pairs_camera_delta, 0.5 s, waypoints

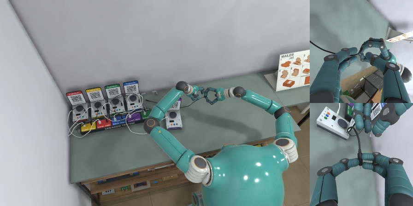R 352 -47 1526, -78 10 62, -18 -98 -7, 5, tips 0 -13 129, 12 9 131, -12 9 131. L 305 -56 1470, 62 17 77, 66 -63 -40, 18, tips 0 18 145, 12 -17 147, -12 -17 147. Base. Camera 1388, -1 -59 -80

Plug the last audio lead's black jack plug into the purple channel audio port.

R: position x=+0 y=+0 z=+0 grip=-5 thumb thumb_x=+0 thumb_y=+6 thumb_z=-4 index index_x=+0 index_y=-3 index_z=-2 middle middle_x=+0 middle_y=-5 middle_z=-2 | L: position x=+15 y=-3 z=+23 rotation rx=+4.6 ry=-3.2 rz=+10.8 thumb thumb_x=+0 thumb_y=+0 thumb_z=+0 index index_x=+0 index_y=+0 index_z=+0 middle middle_x=+0 middle_y=+0 middle_z=+1 | base forward=+0 left=+0 turn_left=+0.0
